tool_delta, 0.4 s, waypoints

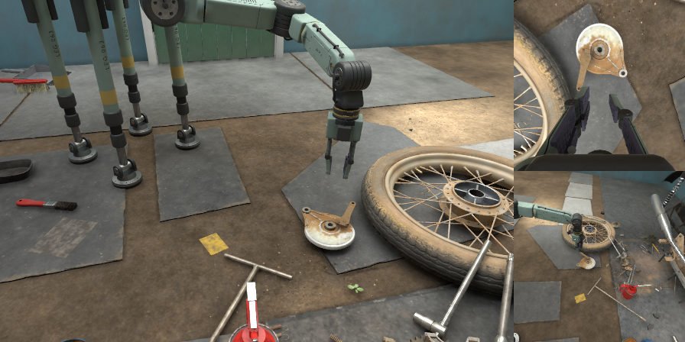R 213 505 812, -2 100 -4, -98 -1 21, 33. Camera 674, 0 53 85, 100 0 0

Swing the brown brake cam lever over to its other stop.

R536458567500501524500
